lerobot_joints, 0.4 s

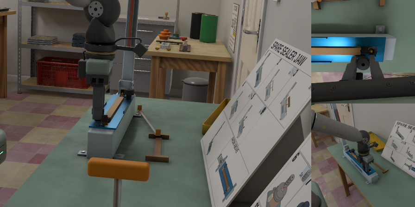R joints 11 6 0 117 0 57 -16, 437 -73 85, 1 0 -100, 9 -100 0, 25. Torso joints 368. Base. Camera 624 -1092 360, -6 97 -23, 99 8 7
{"j1.pos": 10.6, "j2.pos": 6.4, "j3.pos": 0.2, "j4.pos": 116.6, "j5.pos": 0.2, "j6.pos": 56.6, "j7.pos": -15.9, "grip.pos": 23, "t1.pos": 368.5, "forward.pos": 0.0, "left.pos": 0.0, "turn_left.pos": 0.0}

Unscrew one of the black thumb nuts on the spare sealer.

{"j1.pos": 10.8, "j2.pos": 6.2, "j3.pos": 0.3, "j4.pos": 116.7, "j5.pos": 0.2, "j6.pos": 56.8, "j7.pos": -18.5, "grip.pos": 32, "t1.pos": 368.7, "forward.pos": -0.1, "left.pos": 0.0, "turn_left.pos": 0.0}
